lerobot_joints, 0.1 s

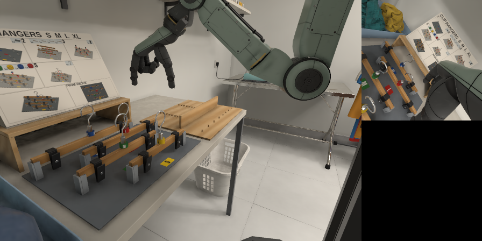R joints -25 -2 132 -9 -92 -7, 488 159 237, 10 -17 -98, 91 42 2, 71, tips 19 -5 149, 19 118 150, 8 52 90, -13 48 80. Torso joints 744. Base. Camera 40 607 346, 56 -75 -36, -80 -60 2
{"j1.pos": -24.9, "j2.pos": -1.8, "j3.pos": 132.2, "j4.pos": -9.3, "j5.pos": -91.7, "j6.pos": -7.2, "grip.pos": 62, "thumb_x.pos": 19.2, "thumb_y.pos": -5.3, "thumb_z.pos": 148.6, "index_x.pos": 19.3, "index_y.pos": 117.6, "index_z.pos": 149.9, "middle_x.pos": 8.1, "middle_y.pos": 52.2, "middle_z.pos": 89.7, "ring_x.pos": -13.4, "ring_y.pos": 48.1, "ring_z.pos": 79.6, "t1.pos": 744.1, "forward.pos": 0.0, "left.pos": 0.0, "turn_left.pos": 0.0}

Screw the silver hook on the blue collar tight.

{"j1.pos": -22.2, "j2.pos": -3.3, "j3.pos": 134.7, "j4.pos": -5.7, "j5.pos": -93.6, "j6.pos": -13.7, "grip.pos": 72, "thumb_x.pos": 19.2, "thumb_y.pos": -13.5, "thumb_z.pos": 147.7, "index_x.pos": 19.3, "index_y.pos": 125.3, "index_z.pos": 148.1, "middle_x.pos": 8.1, "middle_y.pos": 52.3, "middle_z.pos": 89.2, "ring_x.pos": -13.4, "ring_y.pos": 48.1, "ring_z.pos": 79.6, "t1.pos": 744.1, "forward.pos": 0.0, "left.pos": 0.0, "turn_left.pos": 0.0}
